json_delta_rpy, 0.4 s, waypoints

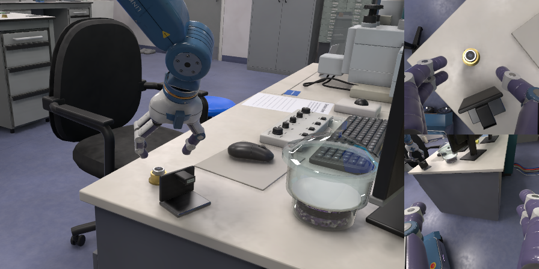R 613 -329 218, 37 87 -34, 88 -44 -16, 126, tips 0 -75 146, 12 74 147, -12 74 147. L 502 630 89, -6 48 -88, 100 -4 -9, 68, tips 0 43 146, 12 -42 147, -12 -42 147. Camera 354 -76 384, 28 90 -35, 96 -28 4

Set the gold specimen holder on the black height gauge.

{"right": {"position": {"x": 0.3, "y": 0.1, "z": -0.2}, "index": {"index_x": 0.0, "index_y": -0.1, "index_z": 0.0}}, "left": {"position": {"x": -3.4, "y": 18.6, "z": -40.1}, "grip": 0.42, "thumb": {"thumb_x": 0.0, "thumb_y": -8.2, "thumb_z": 0.0}, "index": {"index_x": 0.0, "index_y": 7.9, "index_z": 0.0}, "middle": {"middle_x": 0.0, "middle_y": 7.9, "middle_z": 0.0}}}
